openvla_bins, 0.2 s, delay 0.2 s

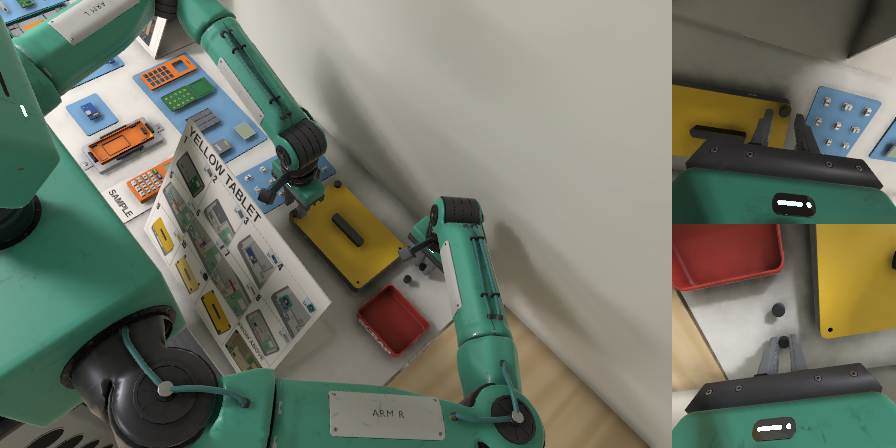R 190 89 1040, -12 49 86, -66 -69 30, 16. L -86 -38 1034, -12 49 86, -66 -69 30, 32. Base. Camera 948, 11 -48 -87

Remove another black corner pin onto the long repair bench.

129 128 128 128 128 128 73 128 128 128 128 128 128 74 128 128 128
